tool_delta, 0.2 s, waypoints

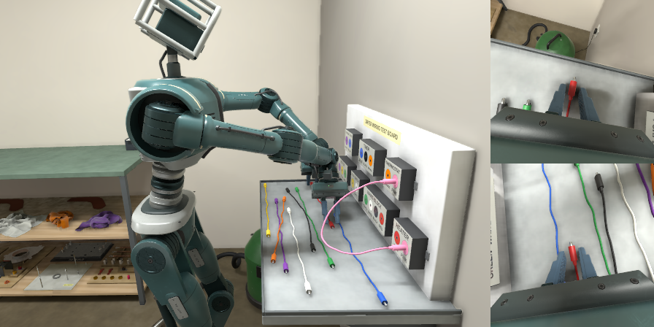R 259 486 946, -2 86 -52, -100 -1 3, 25. L 268 485 1303, 2 85 53, 100 0 -3, 25. Base. Camera 507, -1 29 96, 100 4 0

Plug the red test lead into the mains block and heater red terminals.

R494499506501500499475 L494500506499500500475 B501500501
